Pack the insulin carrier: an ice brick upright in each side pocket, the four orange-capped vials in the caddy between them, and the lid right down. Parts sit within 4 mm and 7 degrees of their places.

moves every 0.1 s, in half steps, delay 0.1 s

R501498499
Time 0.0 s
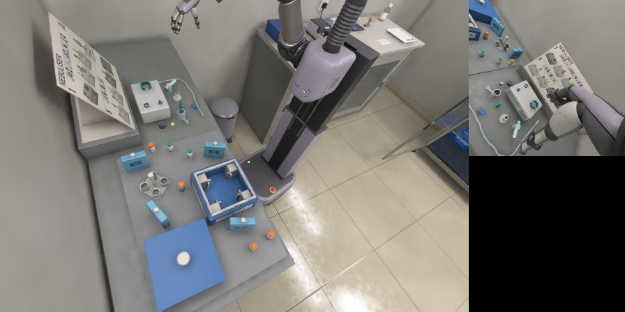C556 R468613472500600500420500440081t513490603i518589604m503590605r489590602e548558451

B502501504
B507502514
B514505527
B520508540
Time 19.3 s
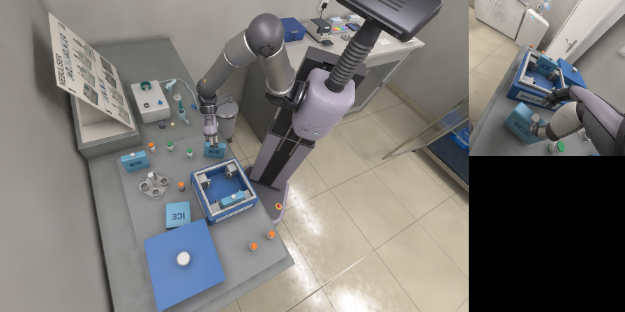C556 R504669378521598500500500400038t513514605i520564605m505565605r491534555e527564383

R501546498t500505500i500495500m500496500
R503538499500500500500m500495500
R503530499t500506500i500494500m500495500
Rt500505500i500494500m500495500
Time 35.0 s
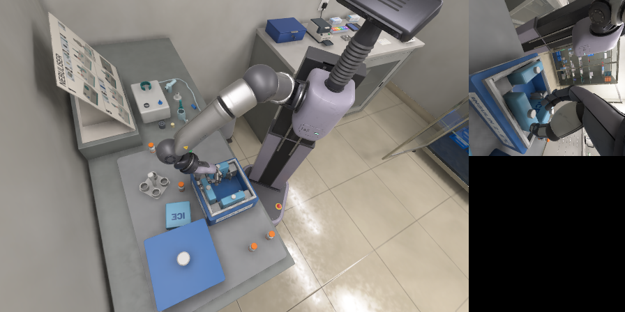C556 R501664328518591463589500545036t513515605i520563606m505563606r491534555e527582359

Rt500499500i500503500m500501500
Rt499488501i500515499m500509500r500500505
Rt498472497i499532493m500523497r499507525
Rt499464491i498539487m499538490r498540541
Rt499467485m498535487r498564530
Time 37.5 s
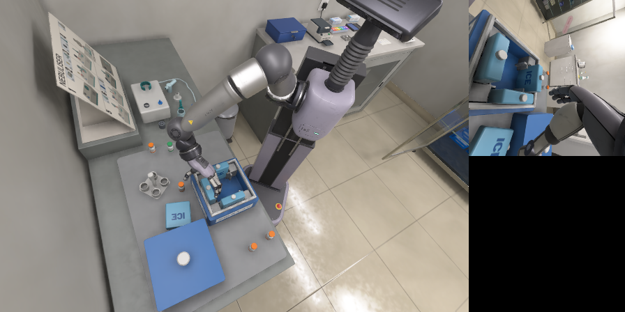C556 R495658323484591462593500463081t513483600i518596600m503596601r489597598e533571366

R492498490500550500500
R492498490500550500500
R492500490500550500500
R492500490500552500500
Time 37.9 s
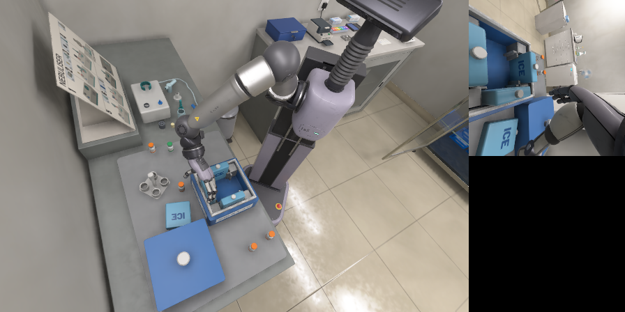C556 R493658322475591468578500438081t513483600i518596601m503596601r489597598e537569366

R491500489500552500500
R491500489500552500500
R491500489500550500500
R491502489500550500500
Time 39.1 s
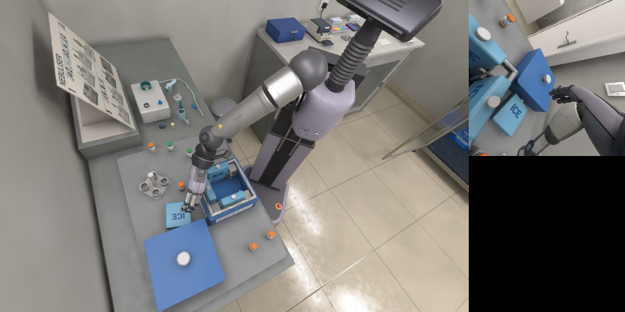C556 R486660317460592499503500400081t513483600i518596601m503596601r489597598e552570360

R489508488500550500500e501502498
R489508488500550500500e492500502
R488508489500550500500
R488508489500550500500
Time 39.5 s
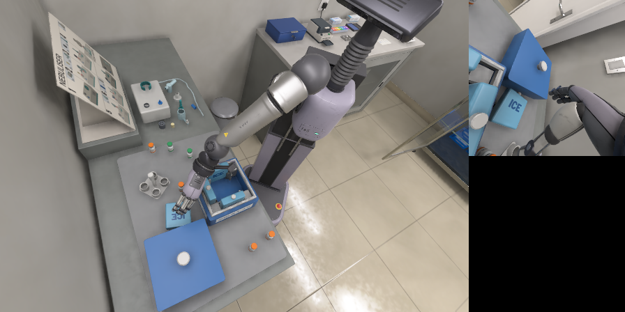C556 R484661315462592511474501403081t513483600i518596601m503596601r489597598e554570359

R488510489500550500500
R489512488500550500500
R488514489500552500500
R488514489500550500500
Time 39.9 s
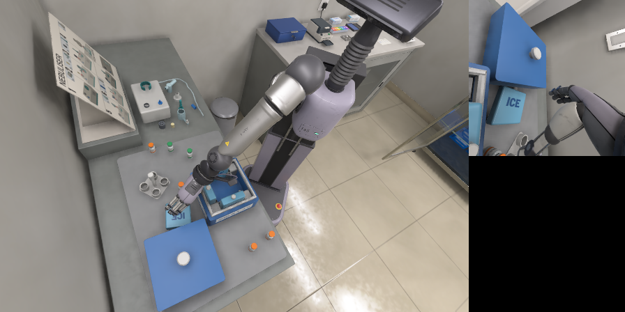C556 R482663314467592521448501415081t513483600i518596601m503596601r489597598e550571358

R488516489500550500500
R488518489499550502500
R488522489499550502500
R488524489500550500500
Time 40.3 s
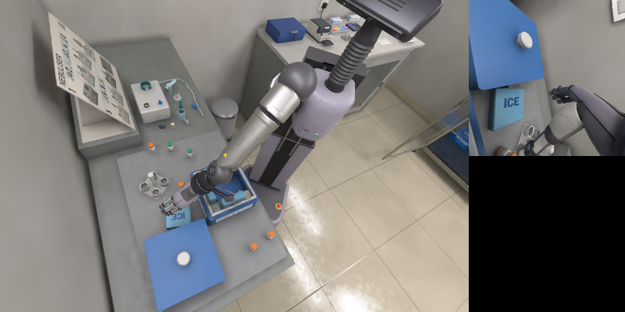C556 R480666312474592530426501433081t513483600i518596601m503596601r489597598e547575355

R487528491500550500500
R487532491500550500500
R488542492500550500500
R490552490500548500500
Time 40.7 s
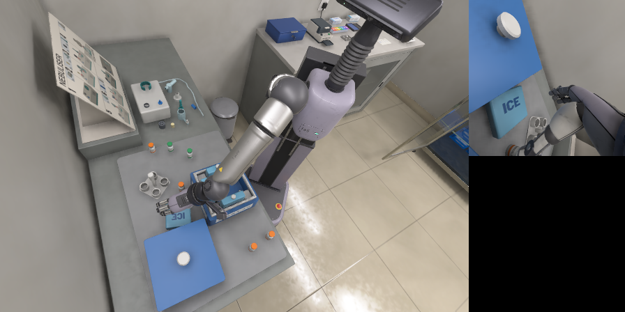C556 R477672310485592536408501460081t513483600i518596601m503596601r489597598e543585349

R492554494499540502500
R495550497499526502500
R498538499499514502500
R500526500
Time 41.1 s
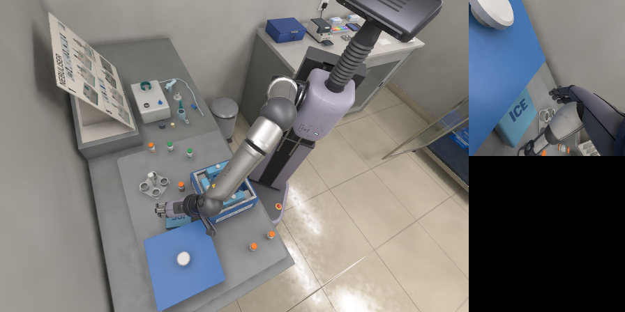C556 R476680309493592538402501480081t513483600i518596601m503596601r489597598e540593345

R502514501500504500500
R502506501
hold
hold
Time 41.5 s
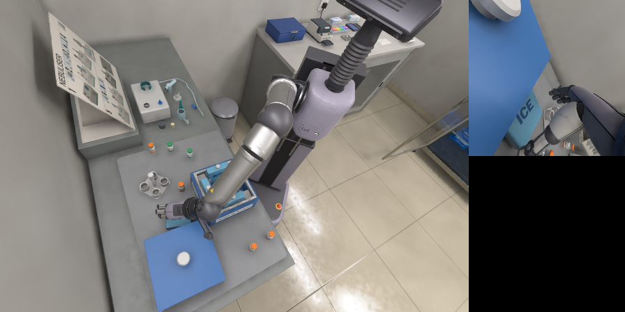C556 R475683309494592539401501483081t513483600i518596601m503596601r489597598e539597344

hold
R506518502497498501500
R506536502
R506548502
R503548502t500505502i500495503m500496502r500497502
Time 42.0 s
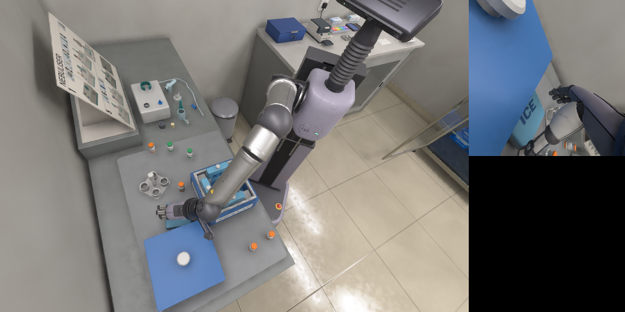C556 R476687309494592538402501482081t513483600i518596601m503596601r489597598e540600343

R503540502t500506503i500494503m500495503r500496503
R503532502i500493504r500496503
Rt500504502i500494502m500496502r500495502
Rt500504502i501500500m500495501r500494501
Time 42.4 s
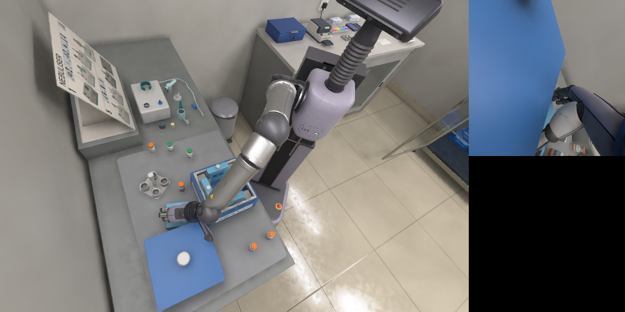C556 R476693309494592538402500482081t513487602i518591603m503592604r489593601e539603342

R503504502t501500500i501500500m500495501r500494501
Rm500495500r500494500
Rt501507502i500497501m500498500r500499500
Rt501518505i499492503m500497501r500498501
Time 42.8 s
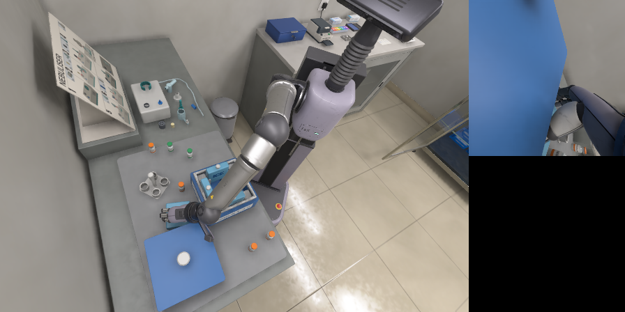C556 R476694309493593537402500482081t512485601i518592603m503587605r489587602e539604342

Rt501528506i499487503m500494501r500496501
R502500501498500499500t502529505i500485504m500492501
R501488503494498498500m500491501e495480507
R499474504487496498500r501495501e498460513
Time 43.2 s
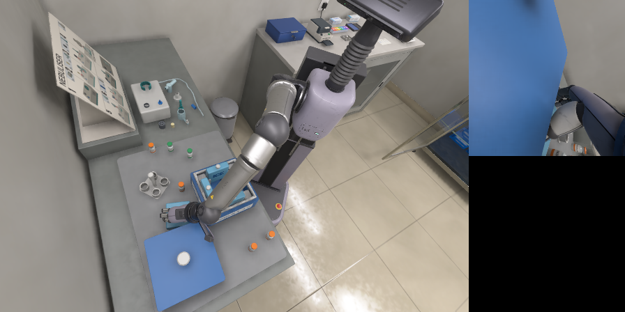C556 R476694309494593537402501482081t512489603i517590603m503588605r489588602e539604342

R498462506476492496500t500525504r501494501
R498456506466488493500m500491501
R499458509460486491500
R499466509456486489500t498526503
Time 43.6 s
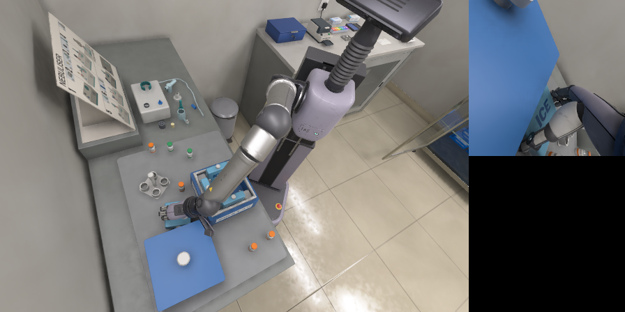C556 R475690309495596526402501478081t514489603i518590604m503587605r490587602e539596345

R497474508455486488500
R496478509456486486500
R496480509456484486500
R496482509457484485500
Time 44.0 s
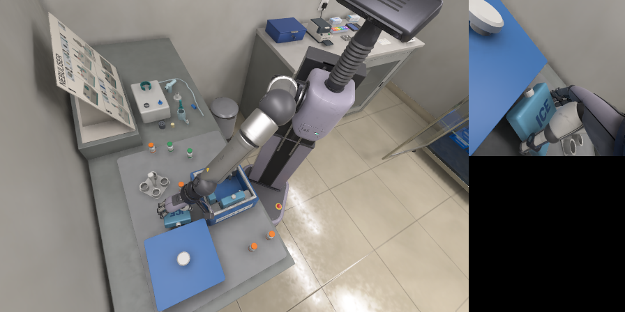C556 R475685310501600498405500469081t513490603i518590604m503587605r490587602e538587350

R497484508455484484500
R495486507457486482500t498525504m501491501
R497488508457486482500
R497488508457486482500e433496548
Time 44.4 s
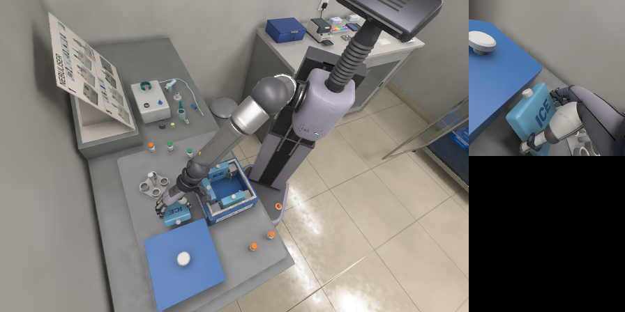C556 R474683310510597477408501462081t512490603i518589604m503587606r489587602e532584354

R497490508458484480500e426504554
R495492507458484480500e419510561
R494494505459484479500i499489503
R494496505460484477500
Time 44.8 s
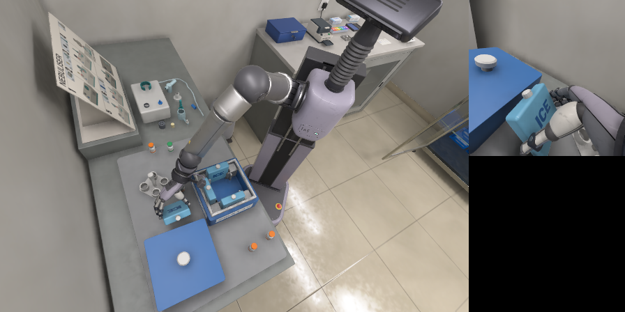C556 R473682310523587457411500454081t511489603i518589604m504587606r490587602e521584362

R494496505460486477500
R494496505461486475500
R494498505461486475500
R494500505462484474500t501526504r500493502
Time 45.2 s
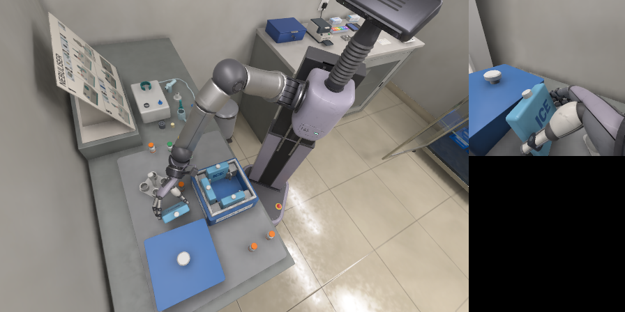C556 R472681310538571441416500446081t511489603i518589604m503588606r489588602e508589373

R495502504462484474500
R495504504465486473500
R497506505470488477500
R498506506476490481500t501525504r501494501
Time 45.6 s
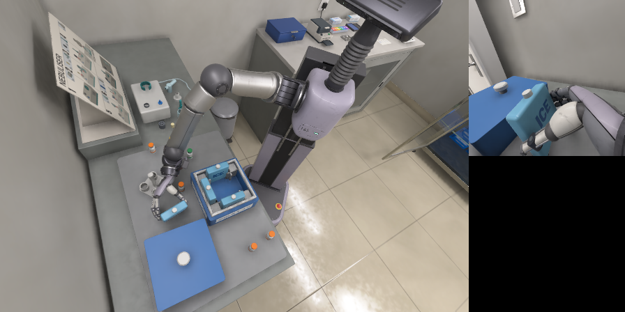C556 R472681310552551432421500439081t511490603i517590604m503588606r489588602e500599379

R499504504484494489500
R501502503490496493500
hold
hold
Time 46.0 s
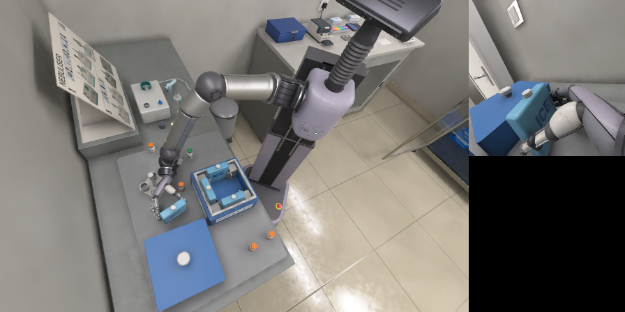C556 R471682311559539429424500435081t511490603i517590604m503588606r489588602e497606381

hold
hold
R502502501495500497500
R499508502491500492500
R498514503488500489500
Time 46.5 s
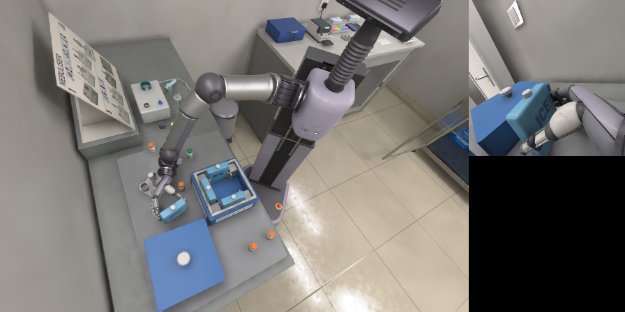C556 R471683311560536429424500435081t511490603i517590604m503588606r489588602e496608381

R497518505490500490500
R499518504
R503516502
hold
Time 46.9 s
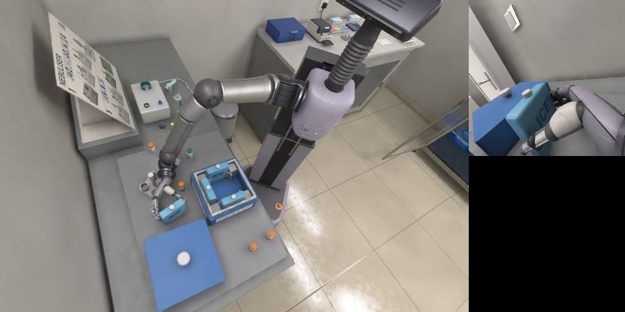C556 R470685311562530427424500435081t511490603i517590604m503588606r489588602e495613381

hold
R502500501
hold
hold
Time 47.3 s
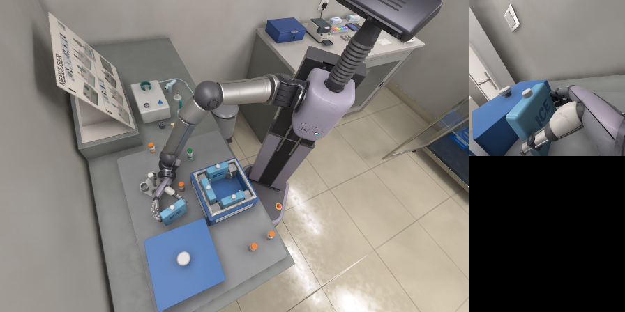C556 R471686311562529427424500435081t512490603i518590604m504588606r490588602e495614380

R502498501t500519503i499491502m500494500r500495501
R502496501t500506502i500497501m500498500r500498500
Rt500499500i500501500m500501500r500501500
Rt500498499i500503499m500502499r500502500
Rt500498499i500503498m500504499r500503500
R503494499t500497498i500504497m500505497r500505499
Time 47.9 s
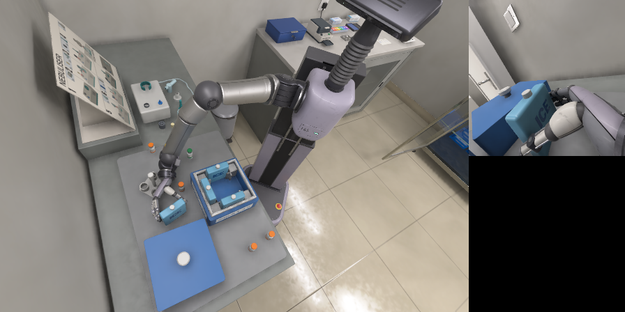C556 R471686311562529427424500435081t512486602i518592603m503589605r489589602e495614380

R503484499t501497497i500505496m500506497r500507497
R503468499t501497497i500506495
R503446499t501499500i500505497
R502428501t500501500i500501499
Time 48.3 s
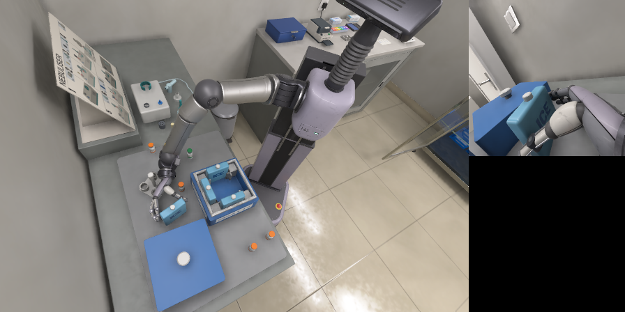C556 R471684311562529427424500435081t512482600i517595602m503595602r489596600e495612381

R502414501t501501500
R502408501t500501500i500498501
R504420501
R504438501
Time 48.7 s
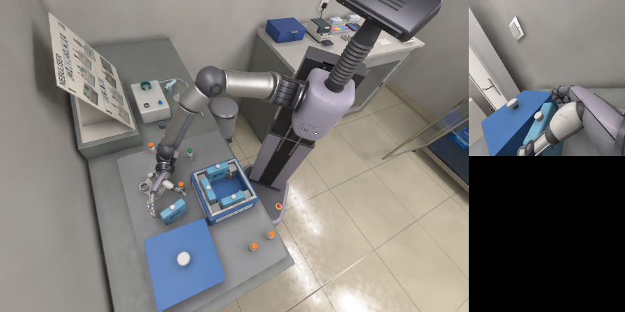C556 R470672311562529427424500435081t513483600i517596601m503596602r489597599e497602383

R503462499
hold
R502492501
hold
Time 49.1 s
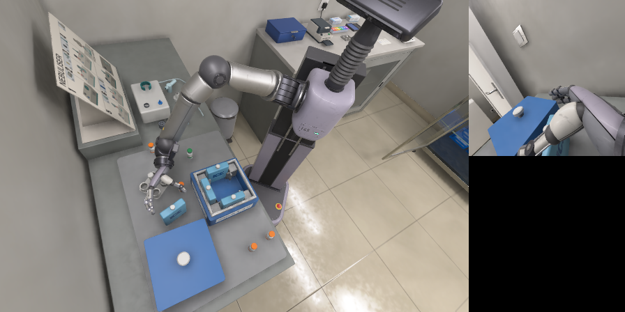C556 R471664311562529427424500435081t513483600i517595601m503596602r489597599e499596385

hold
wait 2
Rt500501501i501498501m500499500r500492502
Rt500503502i502496502m501497501r500468500
Rt500506503i502495503m502495502r501444481
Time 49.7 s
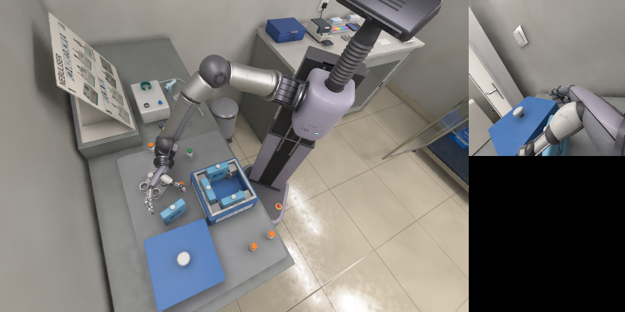C556 R471664311562529427424500435081t513483600i518595601m503596602r489595599e499595385

Ri502495503m502495503r502448461
Ri501497502r503471461
hold
hold
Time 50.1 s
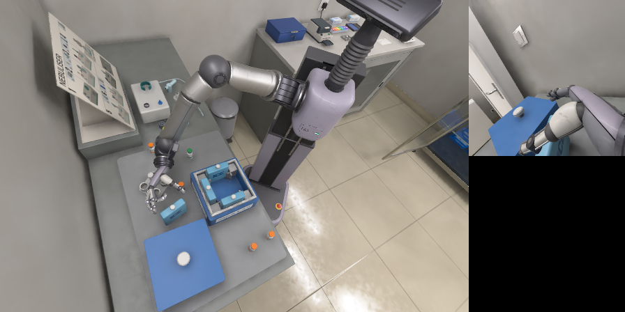C556 R471664311562529427424500435081t513489603i520590604m505590605r491534566e499595385

Rr500500495
Rr500501496
hold
hold
